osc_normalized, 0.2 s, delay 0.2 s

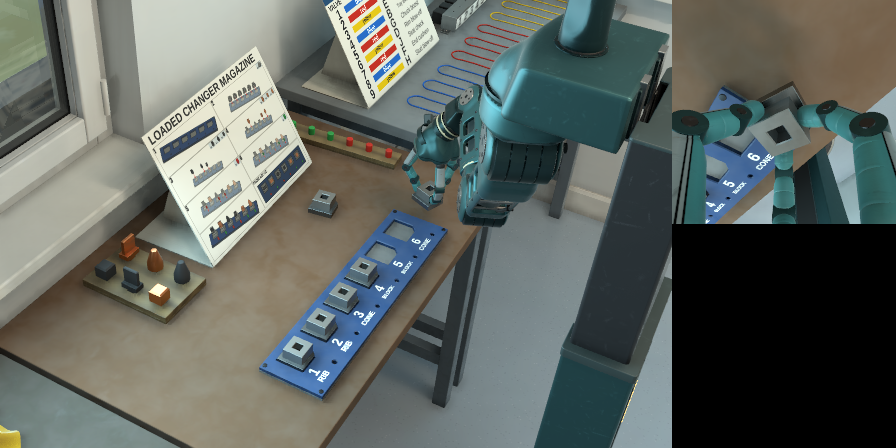R 351 -423 72, 0 1 -100, -99 -11 0, 37, tips 0 -29 151, 19 11 149, -25 15 152. Base. Camera -181 1100 1264, 34 -69 -63, -88 -48 5

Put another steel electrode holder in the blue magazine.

[0.042, 0.174, -0.053, -0.012, -0.015, 0.190, 0.71, 0.000, 0.000, 0.000, 0.003, -0.008, 0.002, -0.004, -0.006, -0.003, 0.000, 0.000, 0.000]
